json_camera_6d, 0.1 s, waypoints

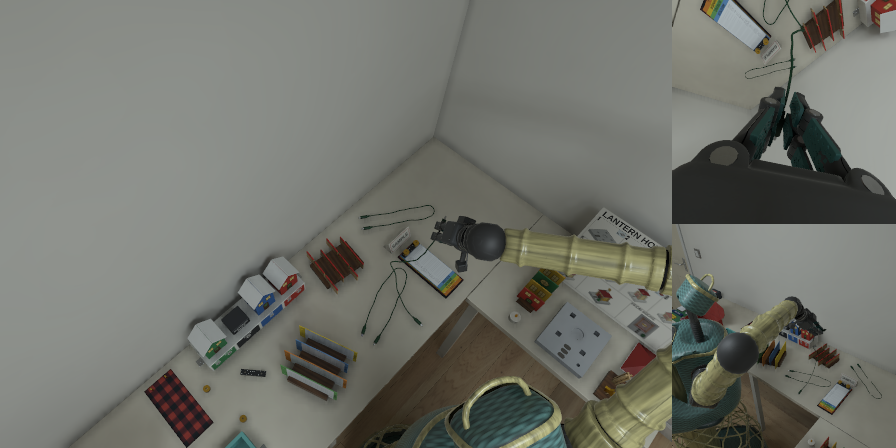R 283 23 1265, -22 -7 97, -92 -33 -23, 10. Camera 1568, 0 -50 -87
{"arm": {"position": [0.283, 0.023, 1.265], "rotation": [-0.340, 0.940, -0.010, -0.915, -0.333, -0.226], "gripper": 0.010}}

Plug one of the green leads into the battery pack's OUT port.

{"arm": {"position": [0.280, -0.041, 1.176], "rotation": [-0.031, 0.992, 0.120, -0.976, -0.005, -0.216], "gripper": 0.000}}
